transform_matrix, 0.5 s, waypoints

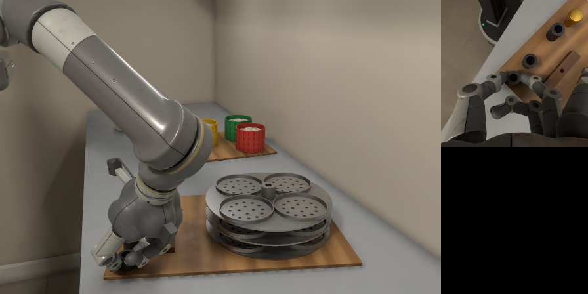R 351 -537 37, -20 46 -87, 92 39 0, 25, tips 0 -27 177, 30 127 155, 0 21 179, -30 -25 119. Base. Camera 277 -1125 434, 37 87 -33, 92 -39 -1
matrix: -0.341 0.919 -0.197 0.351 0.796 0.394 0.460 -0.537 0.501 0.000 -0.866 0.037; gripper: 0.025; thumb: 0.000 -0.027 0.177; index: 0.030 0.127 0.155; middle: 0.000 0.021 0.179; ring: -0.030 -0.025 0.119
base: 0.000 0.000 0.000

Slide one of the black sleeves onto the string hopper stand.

matrix: -0.341 0.919 -0.197 0.351 0.795 0.394 0.460 -0.537 0.501 0.000 -0.866 0.037; gripper: 0.009; thumb: 0.000 -0.013 0.173; middle: 0.000 0.009 0.176
